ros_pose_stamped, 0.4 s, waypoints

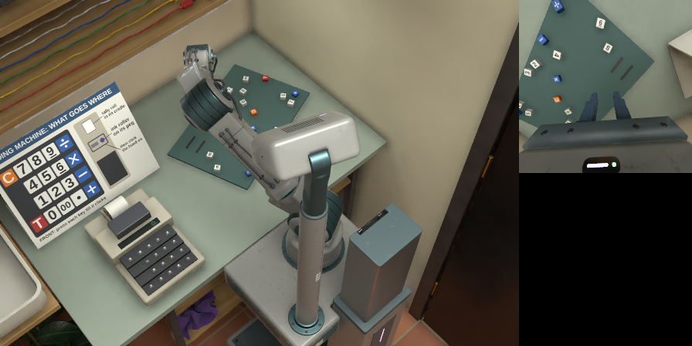R 591 -56 120, 0 1 -100, 45 89 1, 28. Base. Camera -530 623 1674, 45 -35 -82, -65 -76 -3
pose: {position: {x: 0.5908, y: -0.0561, z: 0.1198}, orientation: {x: -0.233, y: -0.973, z: -0.003, w: 0.001}}
gripper: {position: 0.0280}
base: {forward: 0.0000, left: 0.0000, turn_left: 0.000}

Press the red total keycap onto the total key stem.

pose: {position: {x: 0.6205, y: -0.2072, z: 0.1060}, orientation: {x: -0.327, y: -0.945, z: 0.000, w: -0.002}}
